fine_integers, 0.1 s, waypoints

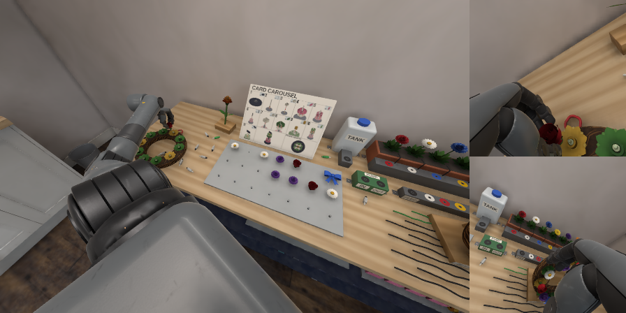R 520 -312 419, 0 0 -100, 100 0 0, 96, tips 17 -13 122, 29 106 123, 6 107 125, -18 107 121. L 338 806 98, 1 0 -100, -81 -58 -1, 27, tips 16 -26 123, 26 -70 125, 6 -69 124, -14 -42 57. Base. Head 45 50. Camera 105 55 649, 46 46 -77, 71 -71 0
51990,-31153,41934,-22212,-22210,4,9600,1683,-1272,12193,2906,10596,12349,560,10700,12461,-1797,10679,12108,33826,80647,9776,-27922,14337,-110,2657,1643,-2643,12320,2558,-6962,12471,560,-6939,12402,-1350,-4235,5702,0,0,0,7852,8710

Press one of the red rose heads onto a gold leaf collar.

51946,-31222,41954,-22214,-22212,4,9600,1682,-1267,12195,2905,10593,12350,560,10697,12462,-1797,10676,12109,33948,80453,9580,-27915,14316,-79,1180,1776,-3859,12027,2486,-6346,12346,560,-6367,12229,-1329,-4158,5753,0,1,-6,7836,8710
